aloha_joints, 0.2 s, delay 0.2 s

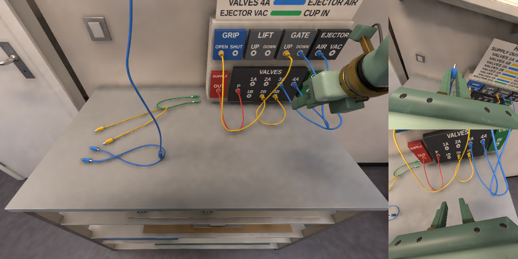R joints 108 68 -78 130 105 -100 88, 499 -267 1050, 57 6 -82, 10 -100 0, 28. L joints 145 21 -80 91 99 -113 106, 565 87 1399, 95 7 -31, 8 -100 0, 13. Torso joints 253. Base. Head 0 46. Camera 182 0 1289, 69 0 -72, 0 -100 0
[2.524, 0.368, -1.405, 1.580, 1.725, -1.975, 1.852, 0.12, 1.882, 1.180, -1.359, 2.275, 1.835, -1.749, 1.544, 0.25, 0.253, 0.000, 0.000, 0.000, 0.000, 0.803]

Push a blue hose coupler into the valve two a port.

[2.428, 0.242, -1.371, 1.350, 1.547, -1.811, 1.654, 0.00, 1.881, 1.180, -1.359, 2.274, 1.835, -1.748, 1.542, 0.25, 0.253, 0.000, 0.000, 0.000, 0.000, 0.801]
